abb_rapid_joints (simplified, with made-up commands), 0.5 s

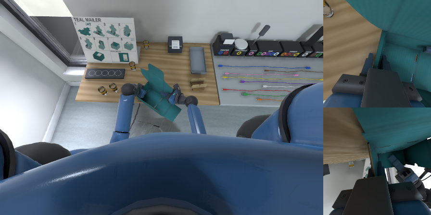R joints -1 -14 105 55 -52 115, 485 -65 835, 61 66 -44, -73 68 1, 7. L joints -15 0 105 8 -76 -26, 521 69 821, 44 -26 -86, -63 -77 -9, 26. Torso joints 662. Base. Camera 86 -7 1562, 37 -5 -93, -12 -99 0
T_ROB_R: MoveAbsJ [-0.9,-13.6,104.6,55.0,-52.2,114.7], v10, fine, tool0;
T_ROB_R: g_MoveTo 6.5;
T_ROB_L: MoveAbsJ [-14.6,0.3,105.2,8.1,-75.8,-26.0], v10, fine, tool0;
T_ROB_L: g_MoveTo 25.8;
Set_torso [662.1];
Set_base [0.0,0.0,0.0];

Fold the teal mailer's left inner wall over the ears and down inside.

T_ROB_R: MoveAbsJ [-1.2,-13.4,104.6,53.9,-52.7,115.8], v10, fine, tool0;
T_ROB_R: g_MoveTo 0.0;
T_ROB_L: MoveAbsJ [-15.8,0.1,105.1,5.7,-75.0,-24.4], v20, fine, tool0;
T_ROB_L: g_MoveTo 14.1;
Set_base [0.1,0.0,0.0];
